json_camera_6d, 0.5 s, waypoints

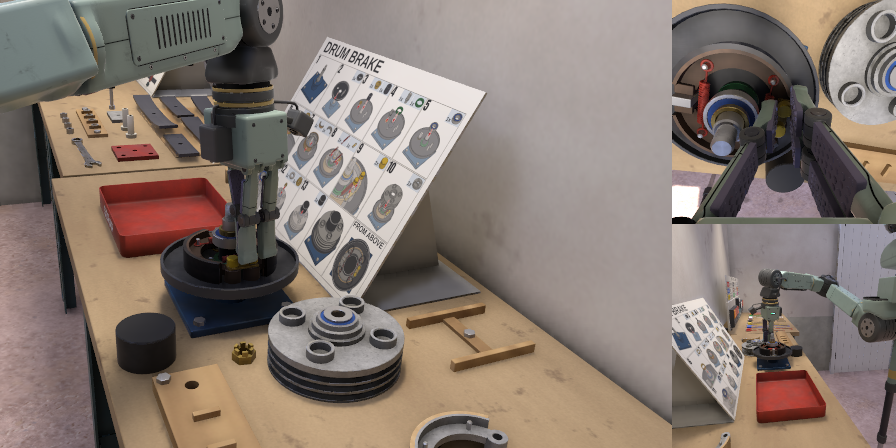R -95 21 748, 1 95 31, 65 23 -72, 11. Base. Camera 410, 7 -92 -39
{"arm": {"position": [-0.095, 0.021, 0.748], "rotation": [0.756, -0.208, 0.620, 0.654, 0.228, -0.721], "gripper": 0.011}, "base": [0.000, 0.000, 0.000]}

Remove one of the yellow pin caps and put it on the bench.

{"arm": {"position": [-0.092, -0.016, 0.733], "rotation": [0.756, -0.204, 0.622, 0.654, 0.255, -0.712], "gripper": 0.000}, "base": [0.000, 0.000, 0.000]}
